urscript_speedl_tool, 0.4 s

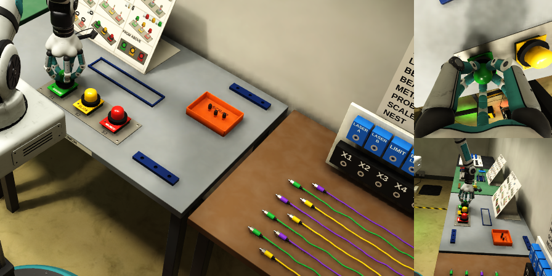R -289 1153 1320, -1 100 -8, -30 -8 -95, 31, tips 0 -23 146, 22 -7 146, 14 19 146, -14 20 146, -23 -8 146. Base. Camera 1214, 10 72 69, 99 -13 0

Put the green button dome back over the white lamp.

speedl(in_tool([0.001, 0.007, 0.006, 0.16, -0.03, 0.00]), a=5)
rq_move(228)
set_thumb([0.000, 0.000, 0.000])
set_index([0.000, 0.000, 0.000])
set_middle([0.000, 0.000, 0.000])
set_ring([0.000, 0.000, 0.000])
set_little([0.000, 0.000, 0.000])
set_base([0.000, 0.000, 0.000])
